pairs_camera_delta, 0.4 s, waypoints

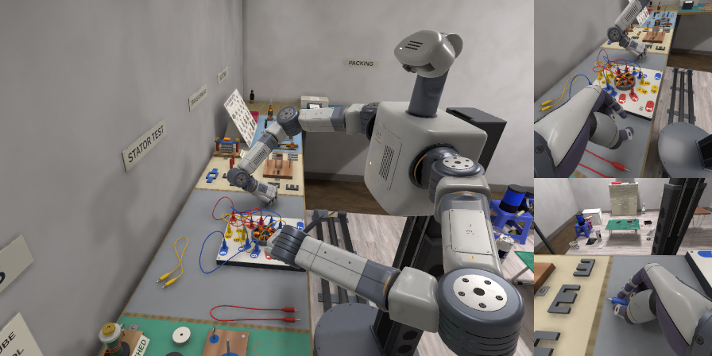R 18 82 1367, 17 41 90, 95 18 -26, 2, tips 16 33 125, 16 58 126, 7 43 74, -10 40 66, -21 39 60. L 76 212 839, 38 63 68, 58 41 -71, 9, tips 16 -30 124, 15 -64 125, 7 -43 74, -10 -41 66, -21 -39 60. Base. Camera 744, 3 -88 -48

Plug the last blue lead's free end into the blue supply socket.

R: position x=+1 y=-5 z=-3 rotation rx=-1.0 ry=-0.2 rz=+0.2 grip=-2 thumb thumb_x=+0 thumb_y=+18 thumb_z=-6 index index_x=+2 index_y=-16 index_z=-6 middle middle_x=+0 middle_y=+0 middle_z=-5 ring ring_x=+0 ring_y=+0 ring_z=-5 little little_x=+0 little_y=+0 little_z=-3 | L: position x=-1 y=+0 z=+1 rotation rx=+0.0 ry=+0.0 rz=-0.1 grip=+1 thumb thumb_x=+0 thumb_y=+0 thumb_z=+0 index index_x=+0 index_y=+0 index_z=+0 middle middle_x=+0 middle_y=+0 middle_z=+0 ring ring_x=+0 ring_y=+0 ring_z=+0 little little_x=+0 little_y=+0 little_z=+0 | base forward=+0 left=+0 turn_left=+0.0
